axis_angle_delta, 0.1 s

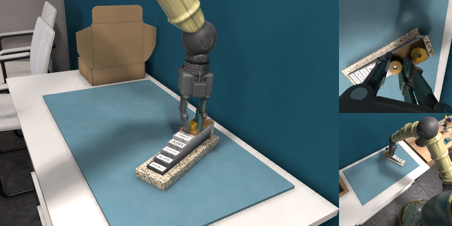R 673 -510 108, 0 -1 -100, 57 -82 1, 27. Base. Camera -57 -766 515, 82 37 -45, 43 -90 5

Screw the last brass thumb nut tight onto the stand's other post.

position: -0.1 0.0 0.2; rotation: 0.01 0.02 -1.00 4.9; gripper: 1.5
base: 0.0 0.0 0.0
